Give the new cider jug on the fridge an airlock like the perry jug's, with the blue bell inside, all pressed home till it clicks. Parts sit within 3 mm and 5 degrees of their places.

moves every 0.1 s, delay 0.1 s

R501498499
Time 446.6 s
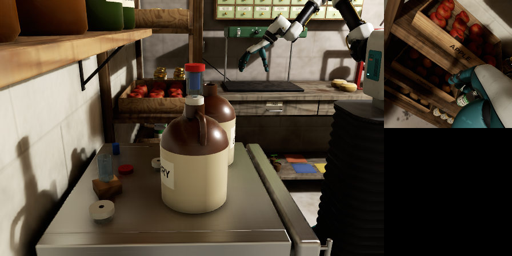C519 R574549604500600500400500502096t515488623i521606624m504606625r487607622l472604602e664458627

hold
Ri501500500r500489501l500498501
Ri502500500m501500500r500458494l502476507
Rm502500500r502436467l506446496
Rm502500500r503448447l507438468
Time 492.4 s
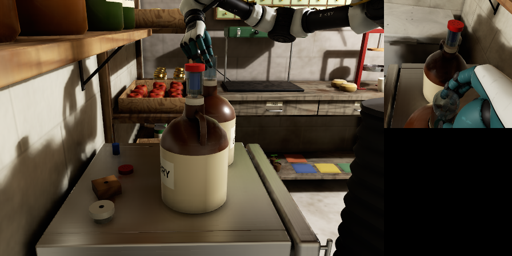C519 R513527473540590481459498409029t516527623i524571625m505571624r490543556l478542551e579500517

R501497498
R502497498t505539482i497479494
hold
hold
R501497498
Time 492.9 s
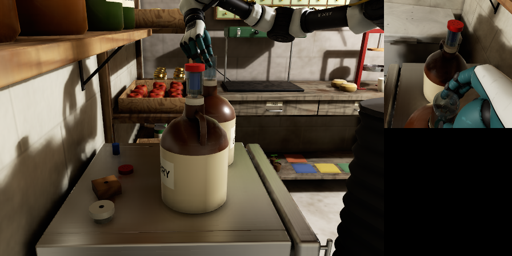C519 R513527473540589481459499409029t515527624i524572625m505571624r490543556l478542551e579500517

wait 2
R501499498t502521493i499489498m500490497
Rt500501500i500499500m500499500
Rt500498500i500502500m500502500
R501500499t500497500i500504500m500504500
Rt500488499i500511500m500511500r500499502l500499501
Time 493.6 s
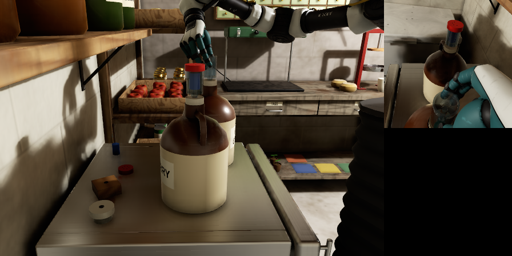C519 R513527473540590481459499409033t515524624i524572625m505571625r490543556l478542551e578500517

Rt500482499i500514500m501515500r500497503l501497503
Rt500485500i500508500m501509501r500499505l500499504
Rt500494501i500502500m501503501r500499503l500499503
Rt500501501r500501505l501499506
R502496499r500499505
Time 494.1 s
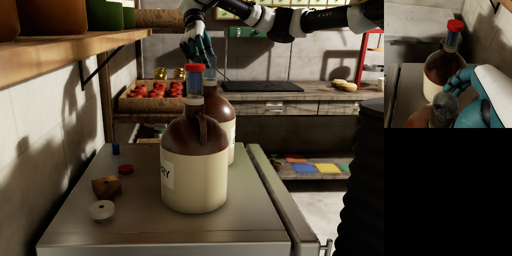C519 R513527473540589481459499409063t515507624i524585625m506585625r490541560l478540554e578500517

R502491499r500499505
R502482499
R501471499
R498462491502502502500
R493460477505505504500
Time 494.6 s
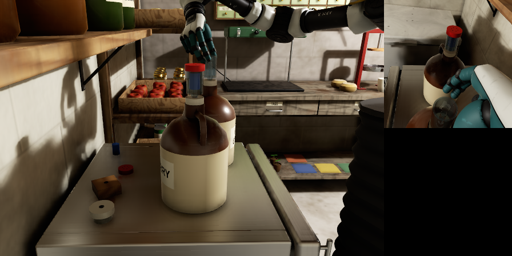C519 R513521473540590481459499409059t515509624i524584625m506584626r490540566l479539559e577500516

R489465463507508507500t500505500i500495500m500495500
R486474454508510509500
R485484451508512510500t500505500i500495500m500495500
R486491450506513510500t500503500i500498500
R488496455504513510500t501512499i499494500m500494499r500500498l500501499
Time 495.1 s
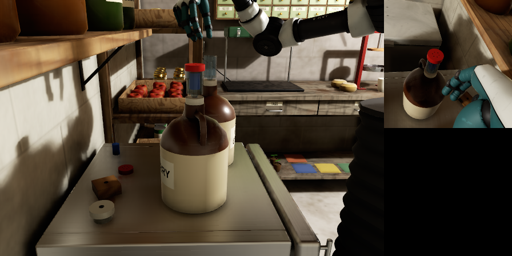C519 R507506455526596487446504416050t515514624i524579625m506579626r490540566l479539559e563510501

R490501460502512508500t500503500i500498500m500497499r500501500l500501500
R493504470501510506500t500499500i500501500m501500500r500500501l500500501
R496505478500508504500i500502500m500503500r500500501
R498503487500505503500
R500500494m500501500
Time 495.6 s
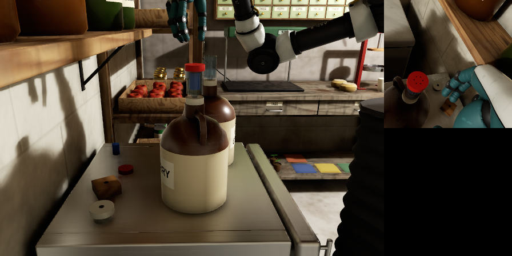C519 R501507437512599487430499429045t515517624i524578625m507577625r490540566l479539560e556521484

hold
hold
hold
hold
B499498502
B496495505
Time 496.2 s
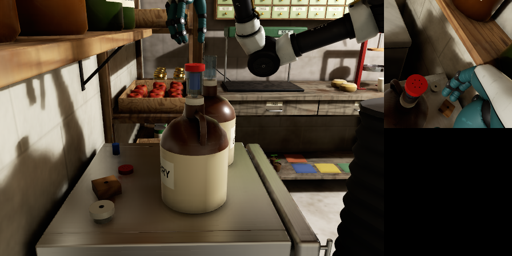C519 R500507436510599487429498430047t515516624i523577625m506578625r490540566l479539560e556522482

B493491509
B490486513
B488482516
B485479520
R501499499 B483476523
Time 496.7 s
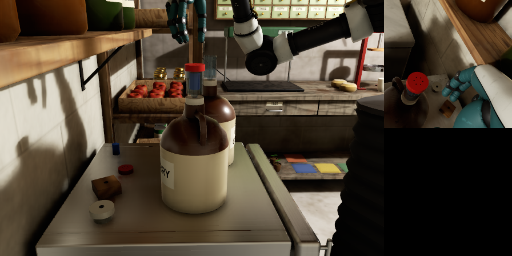C519 R500507438511599488432498426047t515516624i523577625m506578625r490540566l479539560e555522486

B481473526
B479471528
B478469530
B477466532
B476464534
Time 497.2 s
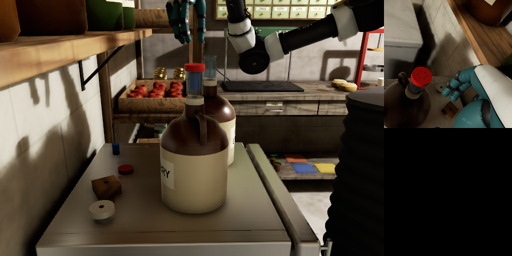C519 R501507440512599489439498420047t515516624i523577625m506578625r490540566l479539560e550522494

B474463535
B474463535
B474463536
B475463535
B475464535
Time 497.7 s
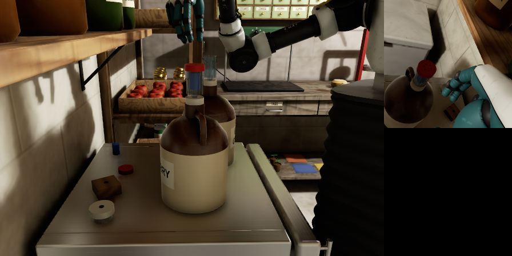C519 R501507446513599491452498413047t515516624i523577625m506578625r490540566l479539560e543522505

B475465534
B476466532
B478468531
B480470529
B481473526
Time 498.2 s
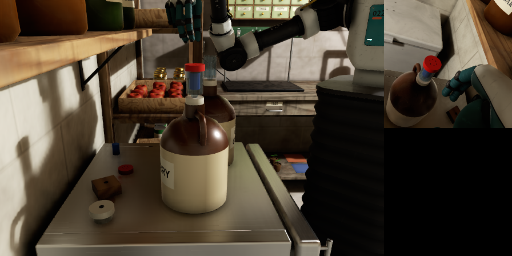C519 R501507450514599492462498408047t515516624i523577625m506578625r490540566l479539560e535522513

B483476523
B485479520
B488483516
B490487513
B493490509
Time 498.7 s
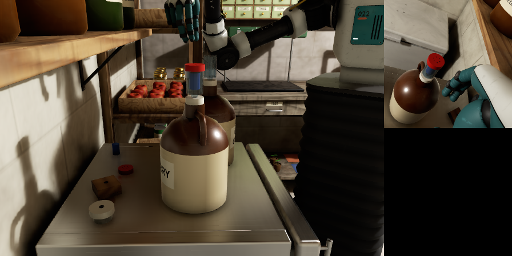C519 R501507453515599493470498405047t515516624i523577625m506578625r490540566l479539560e529522518

B496494506
hold
hold
hold
hold
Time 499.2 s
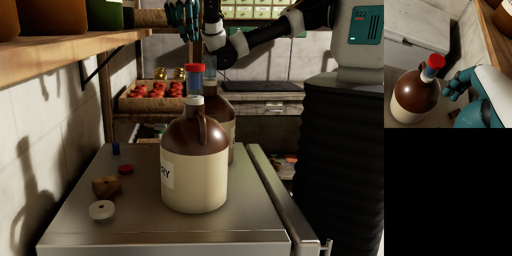C519 R501507453515599494471498404047t515516624i523577625m506578625r490540566l479539560e527522520

hold
R500506498498501499500
R498515492496502498500
R496527486492503496500
R495536482489505494500
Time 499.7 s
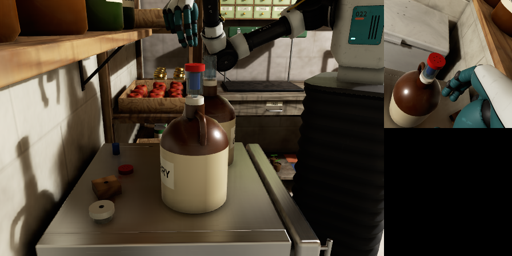C519 R500512450517598489470495405047t515516624i523577625m506578625r490540566l479539560e528524522

R494543480487506492500
R492543480485506491500
R491540482484505491500
R490535485484505491500
R491529488486504490500
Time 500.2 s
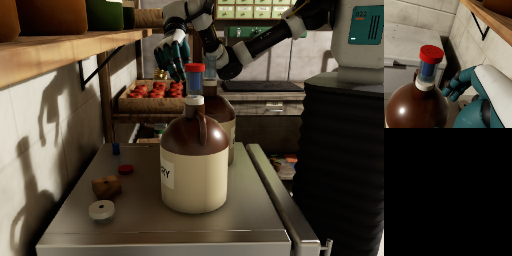C519 R495533440529589464459478411047t515516624i523577625m506578625r490540566l479539560e534534533

R492526490487503490500
R489524493488502491500
R485524496490503492500
R478528501494505493500
R472531506499508495500
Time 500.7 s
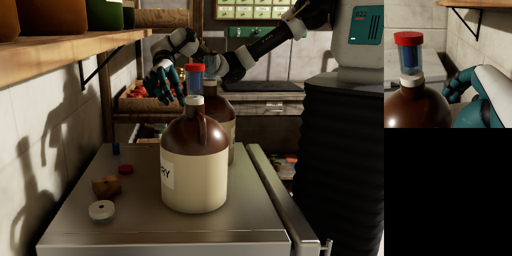C519 R489547435540574446450468420047t515516624i523577625m506578625r490540566l479539560e538538535

R468529513505511499500
R468527519510512502500
R470524523513511504500
R472521525514511504500
R473518526515512504500
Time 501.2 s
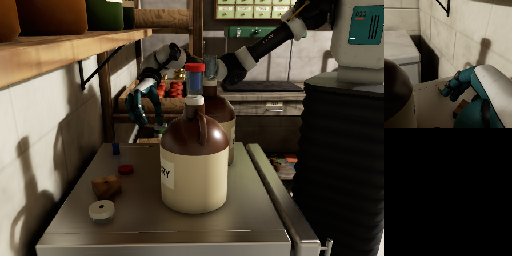C519 R472563444530581449436478427047t515516624i523577625m506578625r490540566l479539560e538539532

R473517528514512503500
R472517529514512503500
R471517531513513503500
R472517532512514502500
R472518534511515501500
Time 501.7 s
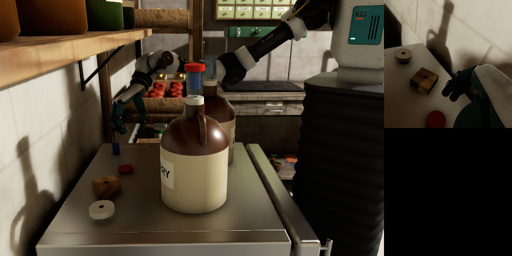C519 R456573460517592465421491439047t515516624i523577625m506578625r490540566l479539560e537539531

R471518535511517501500
R472517535510517501500
R476515533508515501500
R480513529507513501500
R486509522505511501500
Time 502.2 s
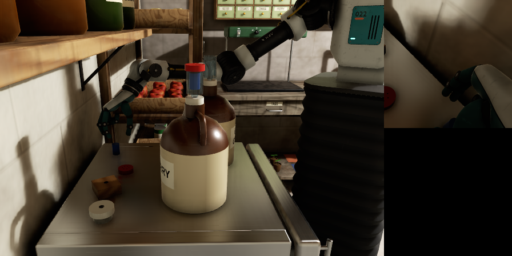C519 R441583479509597477407500462047t515516624i523577625m506578625r490540566l479539560e536537526

R491505514503508501500
R496501508502504501500
hold
R502498501
hold
hold
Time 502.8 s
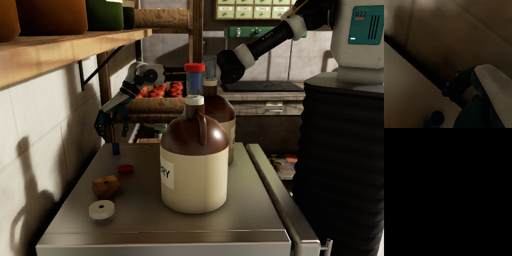C519 R437586484506598481404500471047t515516624i523577625m506578625r490540566l479539560e535536524

hold
R502497500
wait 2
R503504501t500503500i500499500m500499500
R504511501t500507500i500497500m500497500r500500498l500500498
R504516501t500505500i500495500m500495500r499500500l500500499
R503515500t500504500r500500501
R503510500t500504500i500495500m500495500r500500501l500500501
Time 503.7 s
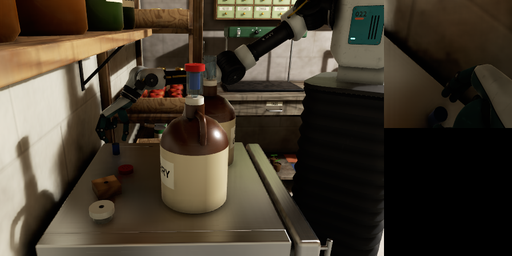C519 R437591485506598481404500471039t515521624i523575625m506575625r490540565l479539559e535536523

R503504500i500496500m500495500
R502500501t500501500i500499500m500499500
Rt500506499i500497500m500497500r500500498l501500499
Rt500502500i500499500m500499500r500500499l501500500
Rt500506499i500497499m500497499r500500498l500500499
